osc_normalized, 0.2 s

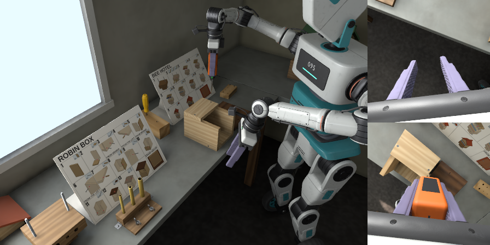R 474 -263 331, 0 0 -100, -36 -93 0, 42. L 537 177 191, 32 -13 -94, -36 -93 0, 51. Base. Camera 890 928 985, -18 -77 -61, -97 23 -1

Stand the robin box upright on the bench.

[0.000, 0.000, 0.000, 0.000, 0.000, 0.000, 0.50, 0.000, 0.000, 0.000, 0.000, 0.000, 0.000, 0.20, -0.007, 0.000, -0.028]
